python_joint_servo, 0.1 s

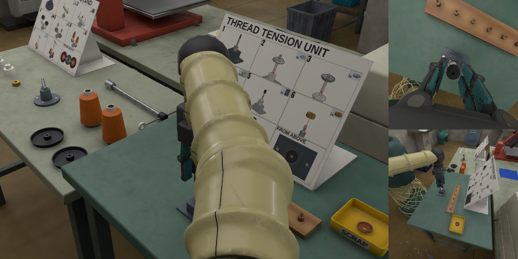R joints 128 48 65 108 -65 -87 -133, 686 -214 107, 0 1 -100, 12 -99 -1, 37. Torso joints 430. Camera 251 -683 620, 56 63 -54, 75 -67 0
arm.servo_j([2.239, 0.831, 1.130, 1.878, -1.130, -1.511, -2.326])
arm.gripper.move(0.037)
torso.move(0.430)

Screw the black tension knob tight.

arm.servo_j([2.240, 0.832, 1.128, 1.878, -1.130, -1.510, -2.320])
arm.gripper.move(0.013)
